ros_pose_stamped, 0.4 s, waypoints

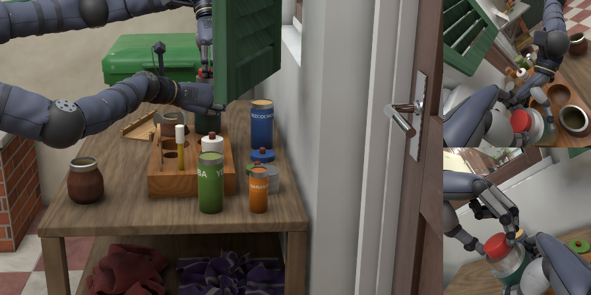R 656 241 881, 23 87 -44, 97 -26 0, 64, tips 15 7 124, 21 86 125, 4 86 125, -12 85 121, -27 82 109. L 656 239 954, -1 0 -100, -19 98 0, 37, tips 14 -17 124, 24 -69 126, 6 -69 125, -10 -42 56, -22 -41 51. Base. Camera 660 -1322 1321, 2 94 -35, 100 -3 -1
right_pose: {position: {x: 0.6565, y: 0.2411, z: 0.8808}, orientation: {x: -0.673, y: -0.517, z: -0.420, w: 0.322}}
right_gripper: {position: 0.0639}
right_thumb: {thumb_x: 0.0151, thumb_y: 0.0067, thumb_z: 0.1243}
right_index: {index_x: 0.0206, index_y: 0.0855, index_z: 0.1254}
right_middle: {middle_x: 0.0043, middle_y: 0.0858, middle_z: 0.1255}
right_ring: {ring_x: -0.0125, ring_y: 0.0855, ring_z: 0.1214}
right_little: {little_x: -0.0274, little_y: 0.0823, little_z: 0.1087}
left_pose: {position: {x: 0.6558, y: 0.2385, z: 0.9542}, orientation: {x: 0.097, y: -0.995, z: -0.001, w: 0.003}}
left_gripper: {position: 0.0370}
left_thumb: {thumb_x: 0.0140, thumb_y: -0.0171, thumb_z: 0.1244}
left_index: {index_x: 0.0239, index_y: -0.0692, index_z: 0.1258}
left_middle: {middle_x: 0.0057, middle_y: -0.0690, middle_z: 0.1253}
left_ring: {ring_x: -0.0103, ring_y: -0.0421, ring_z: 0.0559}
left_little: {little_x: -0.0219, little_y: -0.0414, little_z: 0.0510}
base: {forward: 0.0000, left: 0.0000, turn_left: 0.000}

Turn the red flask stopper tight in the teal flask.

right_pose: {position: {x: 0.6560, y: 0.2401, z: 0.8812}, orientation: {x: -0.674, y: -0.516, z: -0.418, w: 0.323}}
right_gripper: {position: 0.0489}
right_thumb: {thumb_x: 0.0168, thumb_y: 0.0368, thumb_z: 0.1203}
right_index: {index_x: 0.0200, index_y: 0.0705, index_z: 0.1244}
right_middle: {middle_x: 0.0041, middle_y: 0.0773, middle_z: 0.1245}
right_ring: {ring_x: -0.0118, ring_y: 0.0809, ring_z: 0.1208}
right_little: {little_x: -0.0273, little_y: 0.0831, little_z: 0.1087}
left_pose: {position: {x: 0.6559, y: 0.2388, z: 0.9554}, orientation: {x: 0.119, y: -0.993, z: -0.002, w: 0.003}}
left_gripper: {position: 0.0539}
left_thumb: {thumb_x: 0.0148, thumb_y: -0.0097, thumb_z: 0.1243}
left_index: {index_x: 0.0239, index_y: -0.0803, index_z: 0.1257}
left_middle: {middle_x: 0.0057, middle_y: -0.0798, middle_z: 0.1253}
left_ring: {ring_x: -0.0102, ring_y: -0.0408, ring_z: 0.0601}
left_little: {little_x: -0.0219, little_y: -0.0404, little_z: 0.0530}
base: {forward: 0.0001, left: 0.0000, turn_left: 0.000}
